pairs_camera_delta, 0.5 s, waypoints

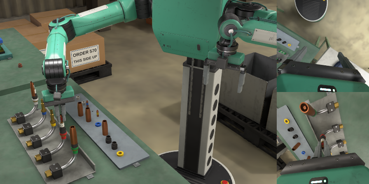R -296 100 1349, 1 88 47, -92 19 -34, 9. L 292 -25 1217, 1 88 47, 85 24 -46, 110. Base. Camera 884, -1 -88 -47

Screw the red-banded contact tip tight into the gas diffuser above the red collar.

R: position x=-1 y=+0 z=+0 rotation rx=+0.0 ry=+51.5 rz=+27.4 grip=-9 | L: position x=+0 y=+0 z=+0 rotation rx=+0.0 ry=+0.0 rz=-0.1 | base forward=+0 left=+0 turn_left=+0.0
